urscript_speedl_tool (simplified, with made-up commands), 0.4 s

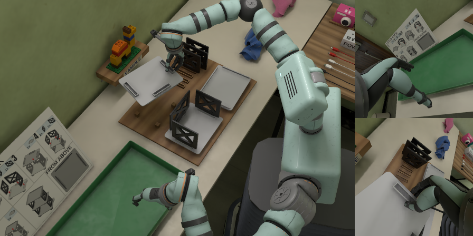R -13 1286 1143, -37 88 -30, 68 47 56, 15, tips 13 24 104, 17 51 106, 3 52 105. L -58 1233 551, 0 100 0, 98 0 -21, 81, tips 13 10 103, 18 -89 104, 3 -90 105. Base. Camera 1478, 1 82 58, 100 -1 0

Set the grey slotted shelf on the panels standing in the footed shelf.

right: speedl(in_tool([-0.066, -0.010, 0.009, 0.01, 0.36, 0.65]), a=5)
right: rq_move(253)
right: set_thumb([0.000, 0.000, 0.000])
right: set_index([0.000, 0.000, 0.000])
right: set_middle([0.000, 0.000, 0.000])
left: speedl(in_tool([0.000, 0.000, 0.000, 0.00, 0.00, 0.00]), a=5)
left: rq_move(0)
left: set_thumb([0.000, 0.000, 0.000])
left: set_index([0.000, 0.000, 0.000])
left: set_middle([0.000, 0.000, 0.000])
set_base([0.000, 0.000, 0.000])
